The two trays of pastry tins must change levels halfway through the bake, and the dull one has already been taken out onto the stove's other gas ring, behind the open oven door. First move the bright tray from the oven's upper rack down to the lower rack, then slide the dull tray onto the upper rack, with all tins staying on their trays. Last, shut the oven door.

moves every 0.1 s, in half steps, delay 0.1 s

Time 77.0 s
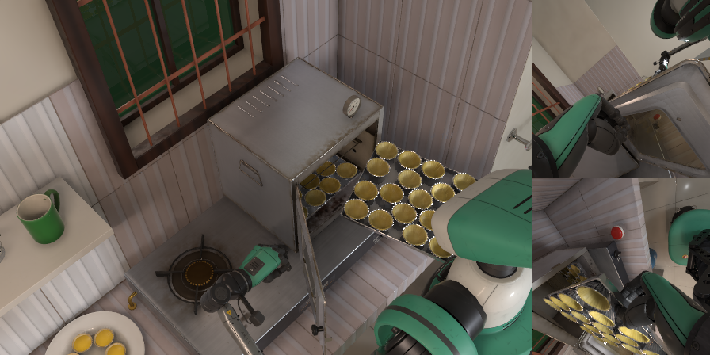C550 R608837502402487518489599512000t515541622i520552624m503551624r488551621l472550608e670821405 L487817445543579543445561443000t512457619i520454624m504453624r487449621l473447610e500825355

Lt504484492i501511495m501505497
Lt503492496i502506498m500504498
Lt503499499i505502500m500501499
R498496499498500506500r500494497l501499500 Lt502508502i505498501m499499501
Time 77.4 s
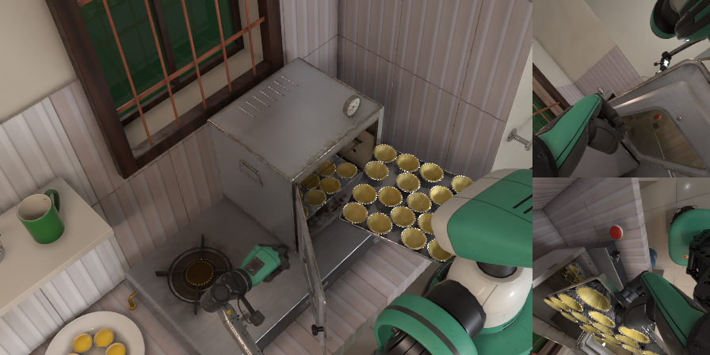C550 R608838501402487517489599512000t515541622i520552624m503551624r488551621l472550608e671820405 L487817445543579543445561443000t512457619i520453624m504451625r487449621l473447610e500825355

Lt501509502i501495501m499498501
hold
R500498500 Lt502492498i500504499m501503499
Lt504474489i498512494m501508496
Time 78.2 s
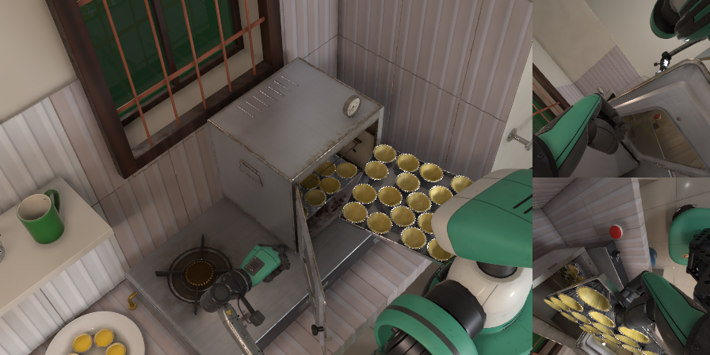C550 R608838501402487518489599511000t515541622i520552624m503551624r487550621l472549608e671821405 L487817445543579543445561443000t511456618i518453624m502452624r487449621l473447610e500825355

Rl500499500 Lt503499499i505503500m501501500
Lt502507501i505498501m500499500
Lt500511503i501495502m500498501
R495498504l501500500e507498505
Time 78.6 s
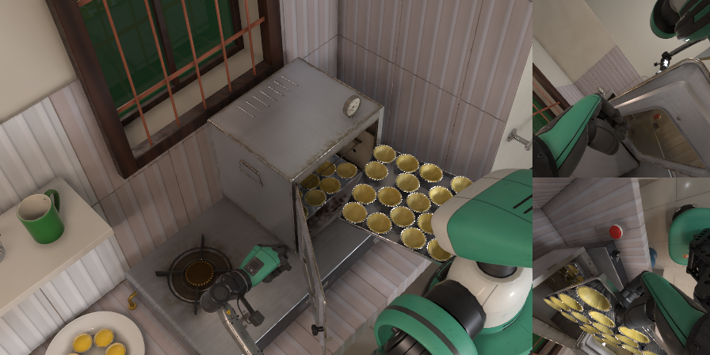C550 R608838501402487518489599511000t515541622i520552624m503551624r487550621l471549609e671821405 L487817445543579543445561443000t513460619i522453625m503451625r487449621l473447610e500825355

R487498508499502504500e518494512 Lt501496499i500501499m501502499
R475500515501502503500e524494521 Lt504476490i498513494m501507496
R463504518500504500500e517506528 Lt506463480i497521488m501511493
R451504522e505522535 Lt505470483i497516491m501509495
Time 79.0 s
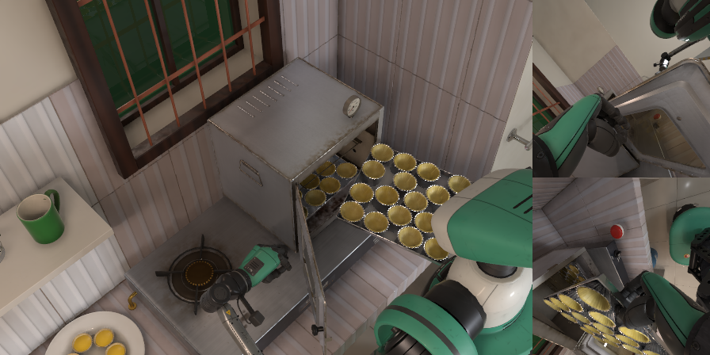C550 R604839504402488518490599512000t515541622i520552624m503551624r487551621l472550609e675820409 L487817445543579543445561443000t514456618i524455623m504452624r487449621l473447610e500825355

R441504525499506502500e494534537 Lt503481490i497510495m500508496
R435504528499510502500e497530544 Lt503489494i501508497m498507497
R432504529499512502500e511520551 L500498500t504497498i504504499m498505498
R433502524499514504500m502488493l499498499e518510556 Lt502505501i503499501m500503499
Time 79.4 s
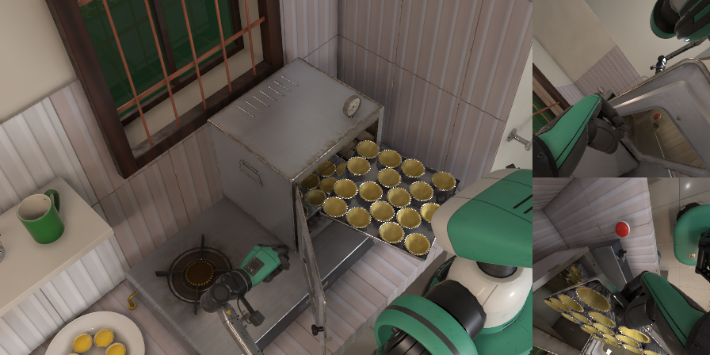C550 R593841509403490523493599511000t515541622i520552624m503551624r487551621l472550609e676825418 L487817445543579543445561443000t512455618i523455624m504450625r487449621l473447610e500825355

R432502521499518504500e500520546 Lt500513503i499492503m500500501
R430498517499522504500e481528538 Lt500511503m500499500
R428496516499522504500i499475485m504486492r501495498l501500500e472536537 Lm500499500
R428490514501522503500e457540534 Lt502485495i499509496m500504497
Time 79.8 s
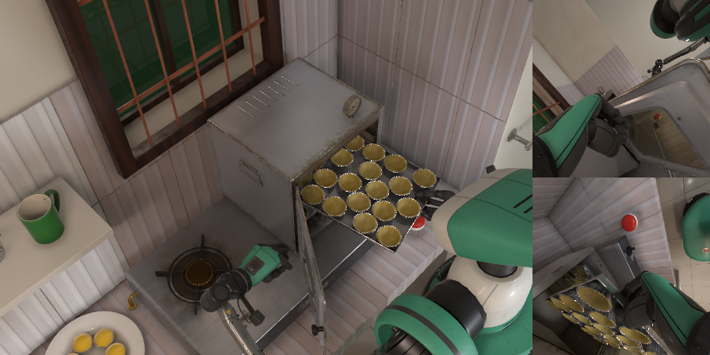C550 R579842514407491535494599512000t515541622i520552624m502551624r487550621l471549609e674830428 L487817446543579543445561443002t513466620i523449626m504450625r487449621l473447610e500825355

R429488515499520502500e445546535 Lt505468486i497518491m501509495
R433484520498516503500m502487493l500498499e437544542 Lt506465481i497520489m501510494
R436484529496512502500e442540557 Lt505476487i498515492m501508496
R441486540497508501500m501489494r502494497e442534567 Lt504484492i501512495m501507497
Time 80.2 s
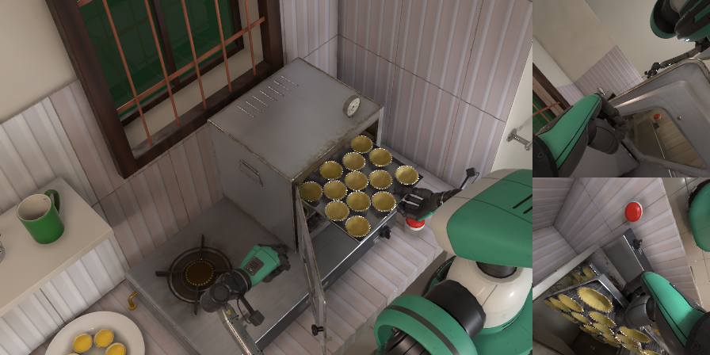C550 R565840519412493547497599511000t515541622i520552624m506552624r487551621l471550609e663840436 L487817445543579543445561443000t512455618i519454624m503451624r487449621l473447610e500825355

R443486548499504502500m498491495e449524579 Lt504492496i502507498m501505498
R444488554499502502500e447520580 Lt503499499i505503500m501502499
R444488556e445514574 Lt502507501i505498501m501500500
R443490558e438510566 Lt500511503i501494502m500499501
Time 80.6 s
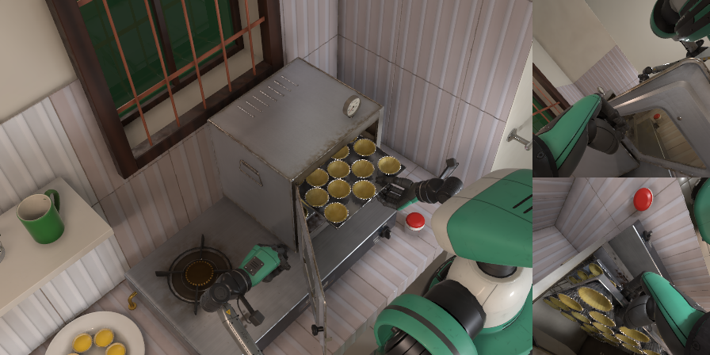C550 R554838529413496550500600509000t515541622i520552624m506552625r487551621l471550609e652844453 L487817446543579543445561443000t513457618i523453624m504451625r487449621l473447610e500825355

R443492558499500504500m500489494l502499500e437504561
R444494556e437500556 Lt501497499i499503499m500501499
R448496554e443496551 Lt504477491i498514494m501507496
R457502546501500503500i498476485m497491495l501497499e453494540 Lt506463480i497522488m501511493
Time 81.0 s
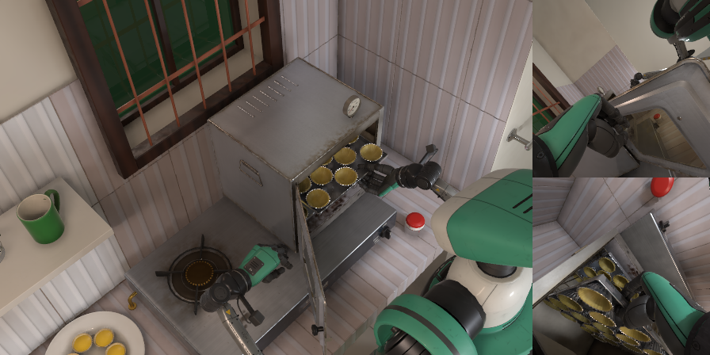C550 R542838541413497550501600508000t515541622i521551624m508552625r487551621l472551609e640845465 L487817446543579543445561443000t513462620i523451625m504451625r487449621l473447610e500825355

R466508535499500502500e462494530 Lt505470483i497517490
R478514521e474496516 Lt503480489i497510495m499508496
R488516514499500502500t503529485i498476486m501488494l502498499e485498507 Lt503488494i501507497m497506497
R497516505e494498501 Lt504496497i504503499m498504498
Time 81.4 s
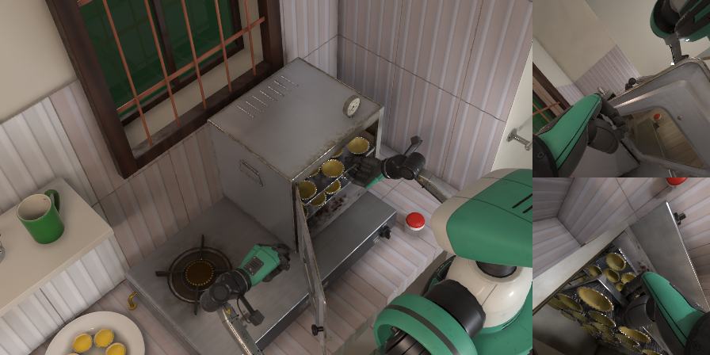C550 R536840548413499550502600506000t515541622i521552624m504552625r488551621l472550609e634844470 L487817446543579543445561443000t510455618i518454624m504450625r487449621l473447610e500825355

R499512502e498498499 Lt503504501i503499501m501502499
R501506498m496490495e501500496 Lt500513503i500492503m501500500
R501502498e499500497
Re499500497
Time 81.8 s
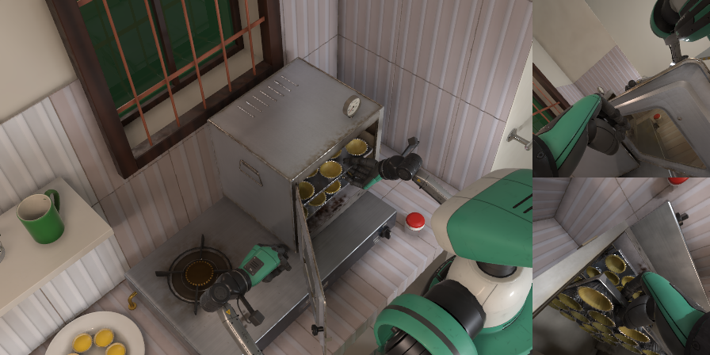C550 R535843549413500550503600505000t515541622i521552624m505552625r488551621l472550609e634844469 L487817446543579543445561443000t513462619i523451625m504450625r487449621l473447610e500825355

R501498498502498504500m501488493l502498499 Lt502486495i499508497m500505498
Lt505468486i498517492m500509495
R501498498502500504500 Lt506465482i497519489m501510494
Lt505475487i499515491m501508495
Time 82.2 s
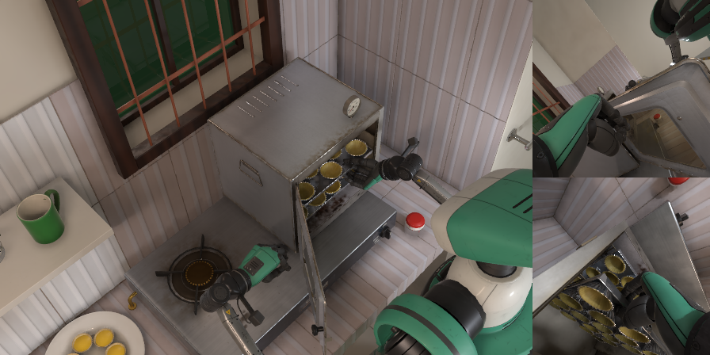C550 R535843548413500549503600505000t515541622i521552624m505552625r488551621l473550609e634844470 L487817446543579543445561443000t511457618i518454624m503452624r487449621l473447610e500825355

Lt506483491i503511494m501507496
Rt503528486i498477487m500489494 Lt504492496i503505498m500506497
R501498498500500500500t501514495i499488495m500495498r500497499l500499500 Lt504500499i505501501m502503499
Rt499500500i499500500m499500500r500501500l500501500 Lt503508502i505497502m501501500
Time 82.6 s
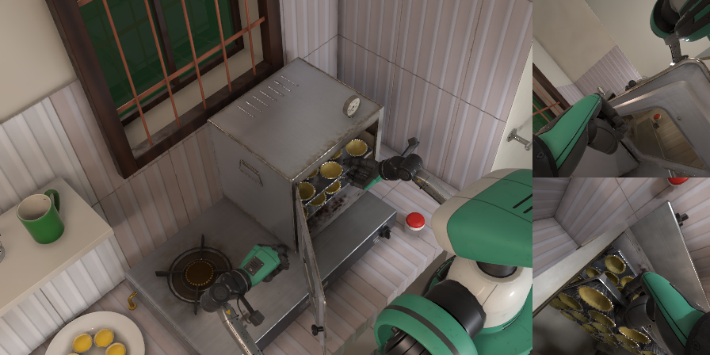C550 R535843548413500550504600505000t516541622i521552624m507552625r488551621l473550609e634844470 L487817446543579543445561443000t511456618i521454624m503450625r487449621l473447610e500825355

Rt500499500i500501500m499501500 Lt501512503i501494502m500499500
R500500500t500499500i501501500m500501500r500502500l499502500 Lt500510503m500499500
Rt500499499i500501499m500502499r500502500l499502500 Lt501496499i499503499m500502499
Rt500497499i500502499m500503499r500503500l500503500 Lt504476491i499511495m501507497
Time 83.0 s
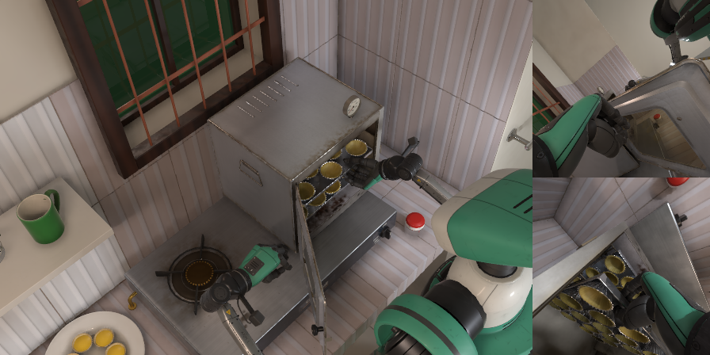C550 R535843548413501550504600505000t516539622i521555624m506554625r487553621l472552609e634844470 L487817445543579543445561443000t512466621i522452625m504450625r487449621l473447610e500825355

Rt499488501i500511500m500514500r500512500l501512500 Lt506463481i498518490m501511494
Rt499483502i500518501m499516500r500516500l500519501 Lt505473485i496513492m501508495
Ri500515501m499514500l500516501 Lt503485492i497507496m501507496
Rm499507500r500510500l500510500 Lt503493496i501505498m501506497
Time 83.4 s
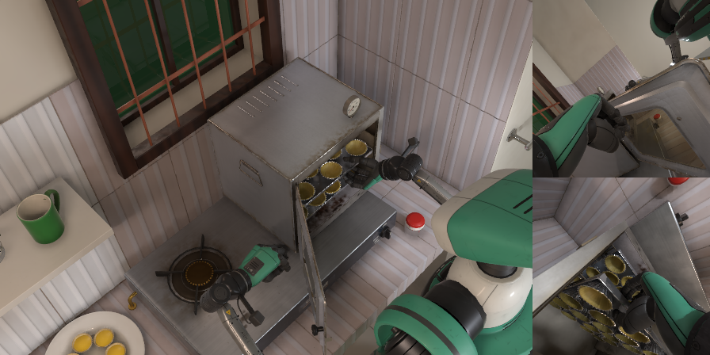C550 R535843548413500550503600506028t515526623i521569625m505568625r487567621l472567610e634844470 L487817445543579543445561443000t512453618i520456623m504449625r487449621l473447610e500825355

Rt500497501i500502501l500506499 Lt501502500i500499501m500505498
Lt499510503i499494503m500502500
Lt499513503i500493502m501500500
Lt499511503
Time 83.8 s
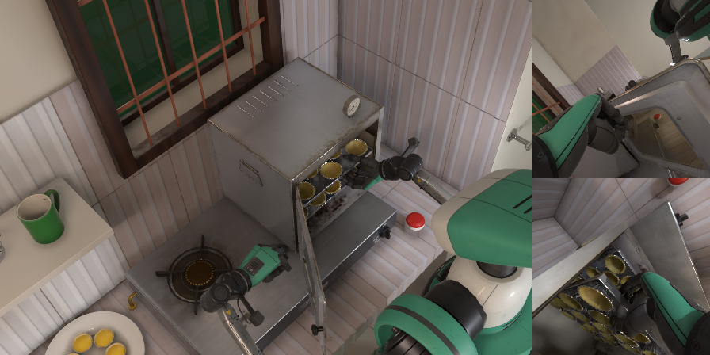C550 R535843548413500550503600506037t515521624i521573626m505573625r487574621l472575609e634844469 L487817445543579543445561443000t513458619i523452625m504452625r487449621l473447610e500825355

Li500498501
Lt502485495i499506498m500504498
Lt505468485i497515492m500509495
Lt506465481i497519489m501510494
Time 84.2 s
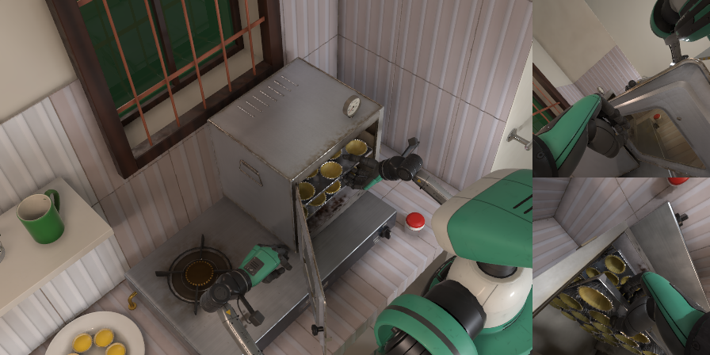C550 R535843548413500550503600505037t515521625i521573626m505573625r487574621l472575609e634844469 L487817445543579543445561443000t513459619i523454624m504452624r487449621l473447610e500825355

Lt505475486i498515491m501509495
Lt505483492i501511495m503506497
R501500498 Lt504492496i502506498m502504498
Lt503499499i505502500m501503499
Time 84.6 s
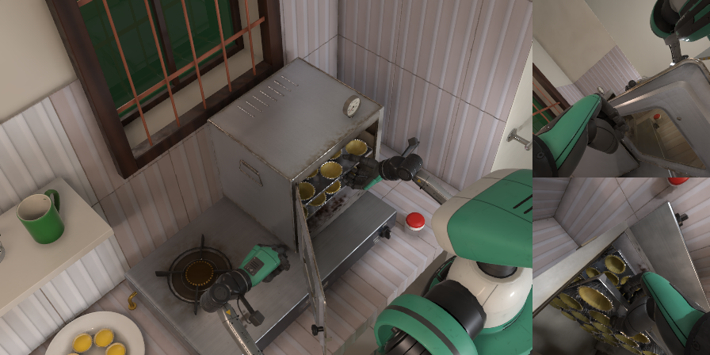C550 R535843548413500550503600505037t515521625i521573626m505573625r487574621l472575609e634844469 L487817445543579543445561443000t510456618i517453624m504450625r487449621l473447610e500825355

R509500494 Lt502507501i505498501m500501499
R519498486 Lt500511503i501494502m500499500
R530498477 Lm500499500
R536498472 Lt501497499i499503499m500502499
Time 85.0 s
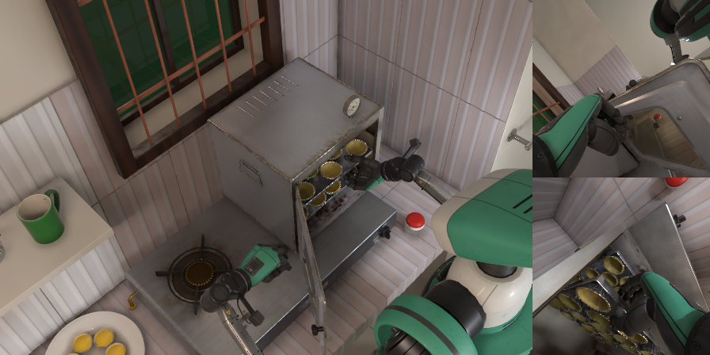C550 R538843546413500550504600505037t515521625i521573626m505573625r487574621l472575609e638844467 L487817446543579543445561443000t512464620i523450626m504450625r487449621l473447610e500825355

R537496467499500497500 Lt504477491i498514494m501507497
R533494467498500496500 Lt507464481i497522488m501511494
R514488469494498491500 Li496516491
R494482469487498484500 Lt503481489i497509495m499508495
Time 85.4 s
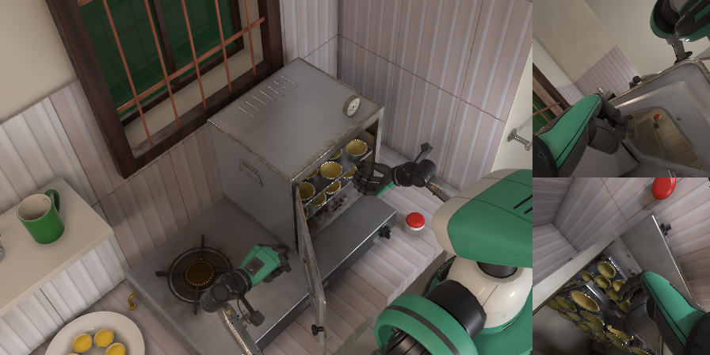C550 R545843540413503550506600504037t515521625i521573626m505573625r487574621l472575609e643844464 L487817445543579543445561443000t513455618i522456623m507450625r487449621l473447610e500825355

R473472469481496478500 Lt503489494i501506497m496507496
R461468468479496474500e446484568 Lt504497498i504502500m498505498
R457468471478496473500e446472582 Lt503505501i504497502m501503499
R461470476479498474500e448464583 Lt501513503i500491503m501501500
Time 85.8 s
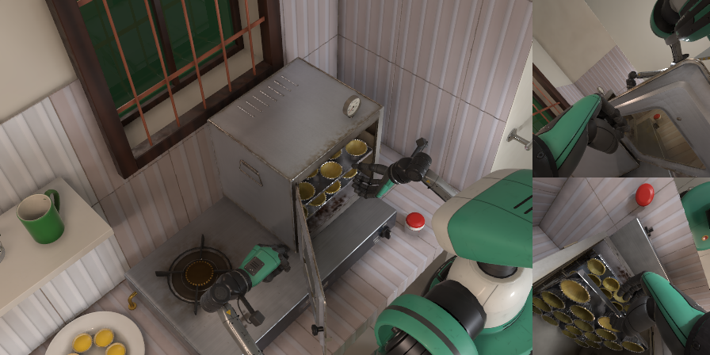C550 R540838533414522546521597492037t515521625i521573626m505573625r487574621l472575609e634842475 L487817445543579543445561443000t512455618i524457623m504449626r487449621l473447610e500825355

R464474485485498480500e454462570
R465484498490498486500e468466558 Lt500508503
R467492509495498494500e481468550 Lt502486496i499506498m500504498
R470496518e491470542 Lt505468486i498515493m500509495
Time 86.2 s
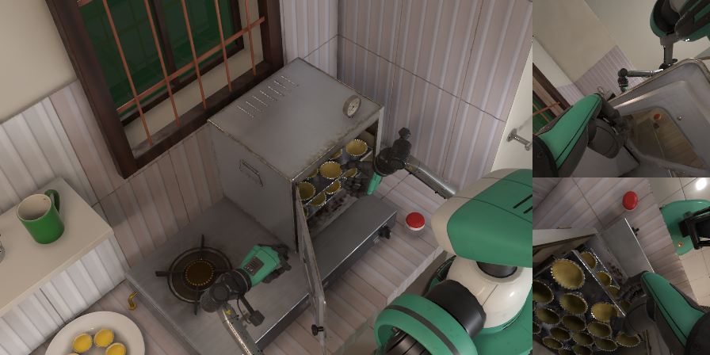C550 R532835531417537542533593483037t515521625i521573626m505573625r487574621l472575609e627834488 L487817445543579543445561443000t512466621i522453625m504450625r487449621l473447610e500825355

R474498524500498500500e496472538 Lt506465480i498517490m501510493
R474498528e497470537 Lt505477488i500512493m501507496
R479500524e495476528 Lt505486493i503508496m502505497
R484498520 Lt504495497i504503500m502503499
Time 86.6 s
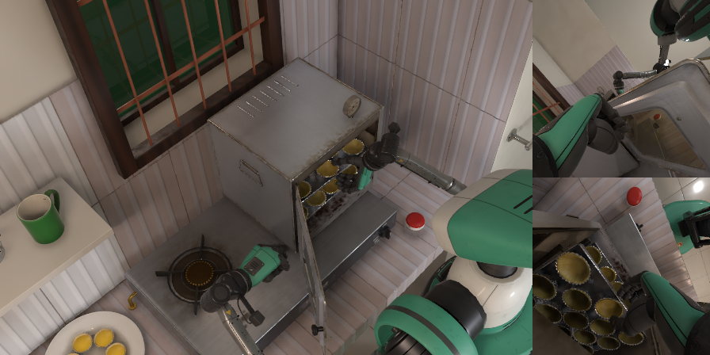C550 R527835536417538542534593483038t515521625i521574626m505573625r487574621l472575609e626829495 L487817445543579543445561443000t510456618i518455623m502451624r487449621l473447610e500825355

R494498508i501499499m499500500 Lt502503500i503498501m501501499
R507494500 Lt500512503i499491503m501499500
R530492491 Lt500510503i500493503m501499501
R549486485
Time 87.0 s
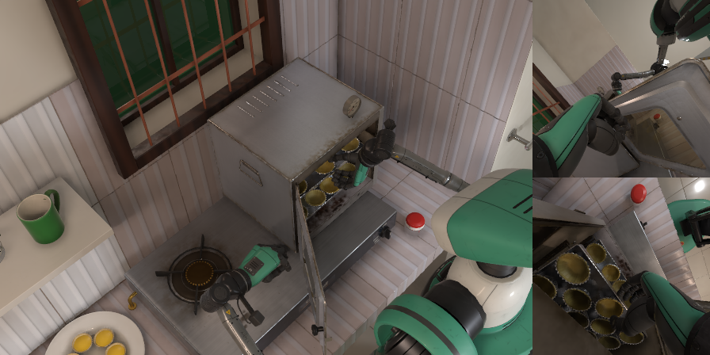C550 R527834537417538541534593483037t515521625i521573625m504573625r487574621l472575609e627828495 L487817445543579543445561443000t512462620i523451625m504451624r487449621l473447610e500825355

R566486482500498500500 Lt502485495i499509497m500505498
R577490483 Lt505469486i497519491m501510495
R587508489500496500500e587506479 Lt506465481i496521488m501510493
R592524500501496503500e599506469 Lt505475486i499515491m501508494
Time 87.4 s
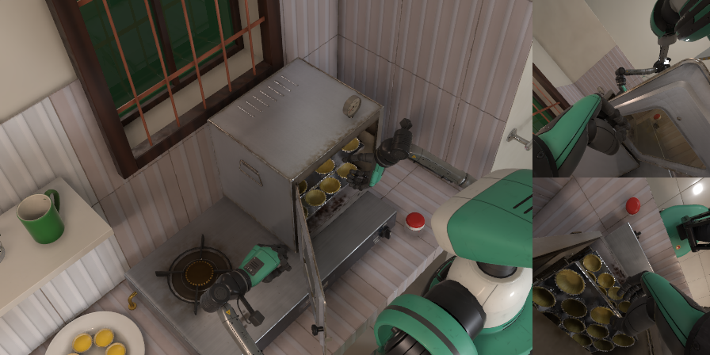C550 R540832534417537541534593484037t515521625i522573625m504573625r487574621l472575609e642829493 L487817445543579543445561443000t512456618i519454624m505451625r487449621l473447610e500825355

R598538509501494503500e609500458 Lt505483491i502511494m499507495
R601546511501494503500e610492452 Lt504492496i503506498m499506497
R603548512502492501500e604488443 Lt504500499i505502500m499504499
R603550512502494501500e593488435 Lt503508502i505497502m501501500
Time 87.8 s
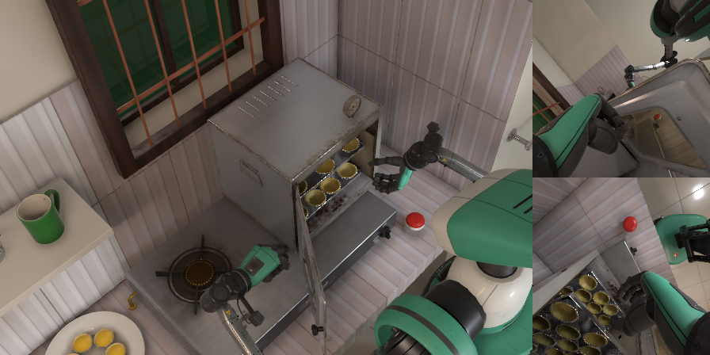C550 R560840535414536537532593485037t515521625i522573625m504573625r487574621l472575609e663828483 L487817445543579543445561443000t511455618i521454624m503450625r487449621l473447610e500825355

R601548511502496501500e581488427 Lt501512503i501494502m500500501
R601548508501498503500e570490422 Lt500510503
R603546505501502503500e559492414 Lt501497499i499503499m500502499
R605546502502506501500 Lt504476491i498511495m501507496
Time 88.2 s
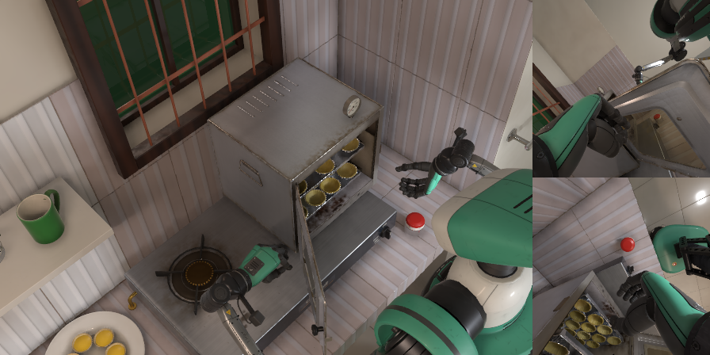C550 R581849537413534535531594487037t515521625i522573625m504573625r487574621l472575609e678826468 L487817445543579543445561443000t513466621i523452625m503450626r487449621l473447610e500825355

R602542500503508502500 Lt506463481i497519489m501511493
R598540499502510504500 Lt505470483i497516490
R582534498 Lt503480489i498510494m499508495
R557524498500506500500 Lt503488494i501508497m496506497
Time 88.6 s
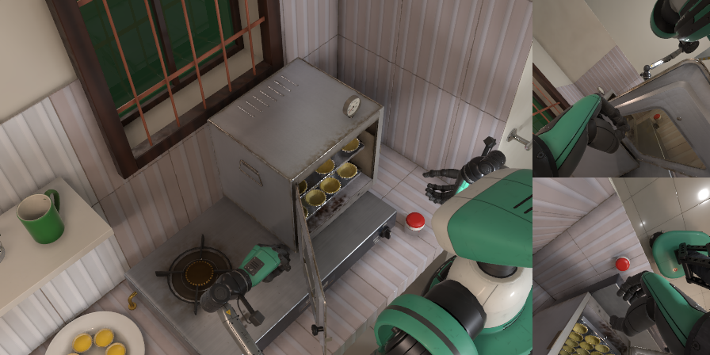C550 R601857537414531540528595487037t515521625i522573625m504573625r487574621l472575609e684824451 L487817445543579543445561443000t512454618i519455623m508450625r487449621l473447610e500825355

R530514499500504500500 Lt504496498i504504500m497504498
Lt503505501i504499501m500502499
Lt501513503i500492502m500500501
hold
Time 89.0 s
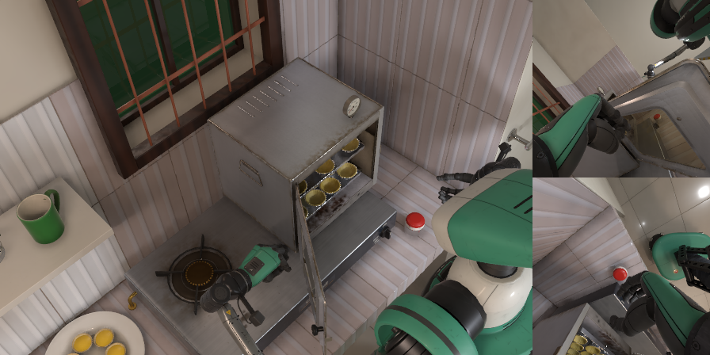C550 R607860536415531542528595486037t515521625i522573625m504573625r487574621l472575609e685824448 L487817445543579543445561443000t512457618i523455624m503450625r487449621l473447610e500825355

R500498500 Lm500499500
Lt502492498i500502500m501503498
Lt504474490i498511495m501508495e488478475
R500500500 L500500500t506463480i497519489m501511493e474454453
